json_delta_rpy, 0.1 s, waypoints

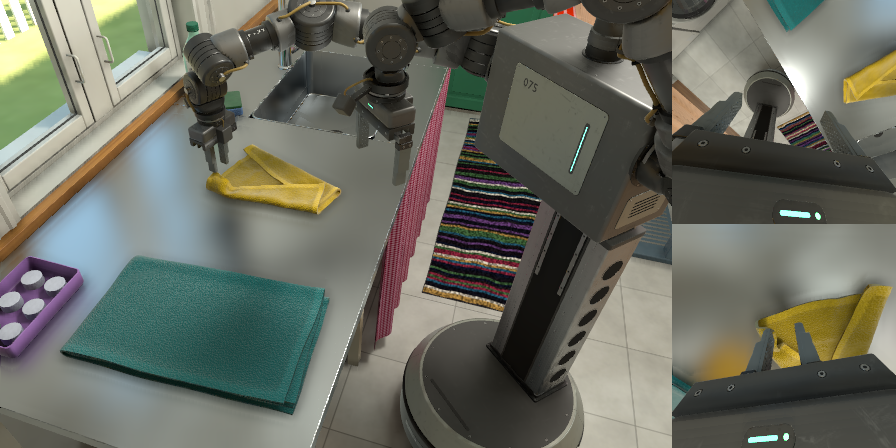R 628 -505 61, 0 0 -100, -86 -52 0, 30. L 454 -59 299, 0 0 -100, 0 -100 0, 110. Camera 862 563 821, -34 -66 -67, -89 46 1

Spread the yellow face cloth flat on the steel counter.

{"right": {"position": {"x": -67.8, "y": -66.1, "z": 20.0}, "rotation": {"roll": -0.1, "pitch": 0.1, "yaw": -0.8}, "grip": 0.25}, "left": {"position": {"x": -0.2, "y": 0.2, "z": 0.3}, "rotation": {"roll": 0.0, "pitch": -0.1, "yaw": 0.0}}}
